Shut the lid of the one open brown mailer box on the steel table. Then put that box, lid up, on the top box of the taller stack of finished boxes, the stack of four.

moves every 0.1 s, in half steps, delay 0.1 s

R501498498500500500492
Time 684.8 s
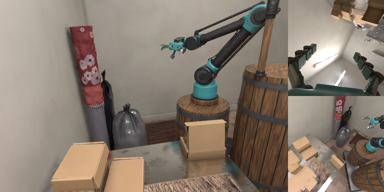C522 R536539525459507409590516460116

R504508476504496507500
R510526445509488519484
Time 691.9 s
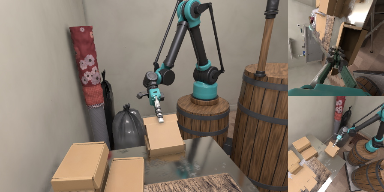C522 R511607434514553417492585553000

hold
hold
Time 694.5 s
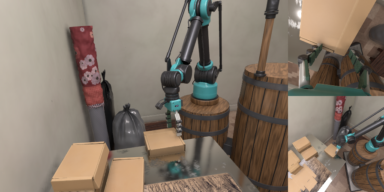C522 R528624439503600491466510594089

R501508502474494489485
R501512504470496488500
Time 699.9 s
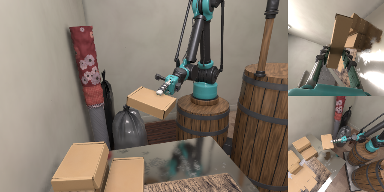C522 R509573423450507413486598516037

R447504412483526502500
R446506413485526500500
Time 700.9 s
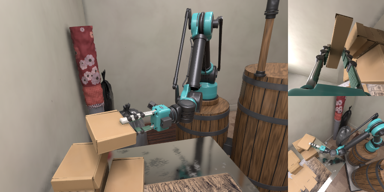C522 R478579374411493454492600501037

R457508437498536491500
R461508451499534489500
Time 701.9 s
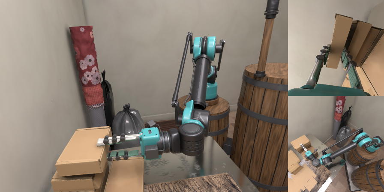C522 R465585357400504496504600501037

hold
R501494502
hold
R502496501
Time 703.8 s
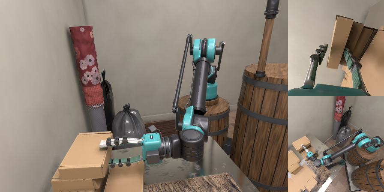C522 R467590359400502496502600500056

R525470507
R508462502
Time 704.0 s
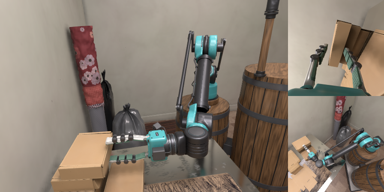C522 R471588361400502495502600500056

R492460500
R479474501
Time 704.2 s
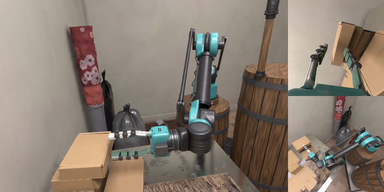C522 R472584361400502495502600500056

R471490501
R467498502
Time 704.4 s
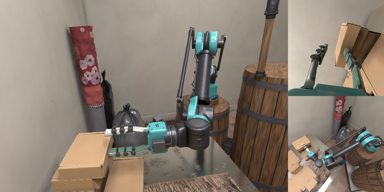C522 R470581361400503496503600500056

R469498500
R483496502
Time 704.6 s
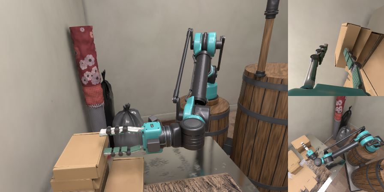C522 R466582361400503496502600500056

hold
R501496502
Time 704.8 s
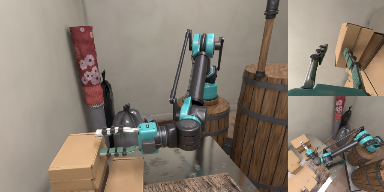C522 R463582361400502496502600500056

hold
R506496502500500500510
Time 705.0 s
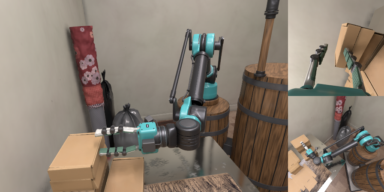C522 R463581361400502496502600500056

R527488501
R549478501500500500527
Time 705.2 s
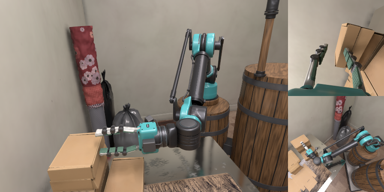C522 R464581361400502496502600500056

R564462500
R566446501500500500534
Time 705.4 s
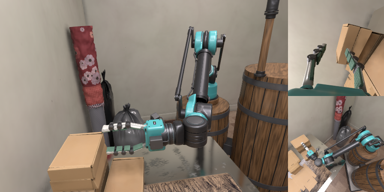C522 R471578361400502495502600500071

R560434501
R549434501
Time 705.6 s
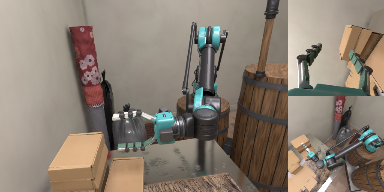C522 R478572361400503495503600500098

R529456501
hold
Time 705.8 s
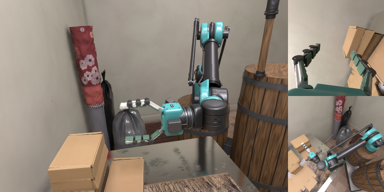C522 R482566361400503495503600500099

hold
hold
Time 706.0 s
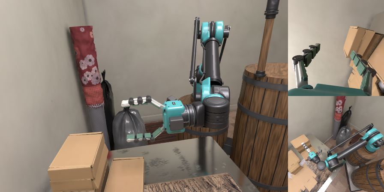C522 R483565361400503495503600501099

hold
hold
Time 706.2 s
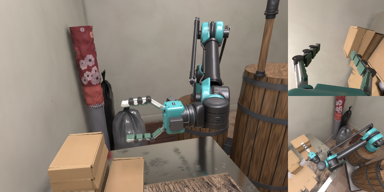C522 R483565361400503495503600500099

hold
hold
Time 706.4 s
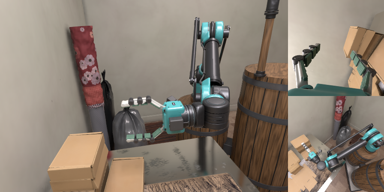C522 R483565361400503495503600500099

hold
hold
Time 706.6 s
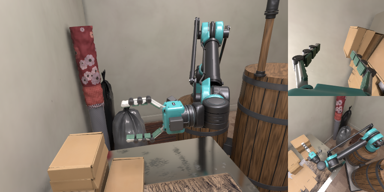C522 R483565361400503495503600500099

hold
hold
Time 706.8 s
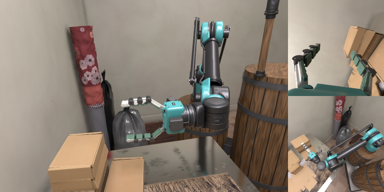C522 R483565361400503495502600500099

done
